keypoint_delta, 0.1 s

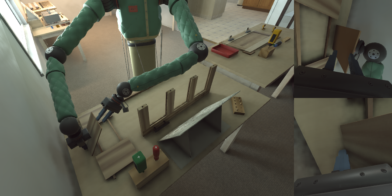R -413 770 416, -1 100 0, 80 1 60, 0. L -296 627 504, -67 55 -50, -44 -83 -33, 34. Base. Camera 782, -5 69 72, 100 7 0

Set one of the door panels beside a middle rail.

R501500500498500497505499503 L505511504492473494483479488 B500500500
